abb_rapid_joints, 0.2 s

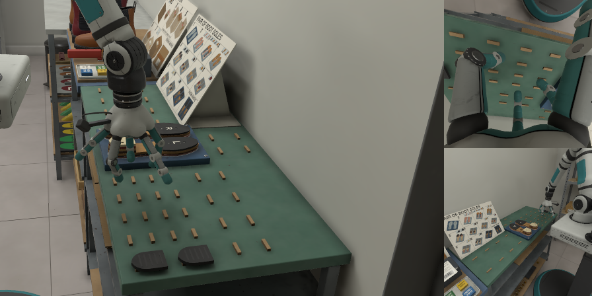R joints 28 17 130 5 31 -87, 424 -178 94, 6 2 -100, 57 82 5, 79, tips 0 -48 147, 113 -36 129, 28 38 147, -28 38 147, -113 -37 129. Torso joints 719. Base. Camera 393 -1233 641, 19 89 -42, 98 -18 8
MoveAbsJ [27.8,16.8,130.0,5.0,30.8,-87.2], vmax, fine, tool0;
g_MoveTo 78.8;
Set_thumb [0.0,-47.7,146.7];
Set_index [112.7,-36.2,129.3];
Set_middle [27.5,37.9,147.1];
Set_ring [-28.3,38.3,146.9];
Set_little [-112.7,-36.6,129.2];
Set_torso [719.0];
Set_base [0.0,0.0,0.0];

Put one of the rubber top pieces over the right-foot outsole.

MoveAbsJ [34.1,20.1,124.9,5.9,31.9,-94.8], vmax, fine, tool0;
g_MoveTo 79.1;
Set_thumb [0.0,-47.5,147.3];
Set_index [112.0,-36.3,129.0];
Set_middle [27.5,37.8,146.9];
Set_ring [-28.1,38.0,146.9];
Set_little [-112.7,-36.5,129.3];
Set_base [0.0,-0.1,0.0];
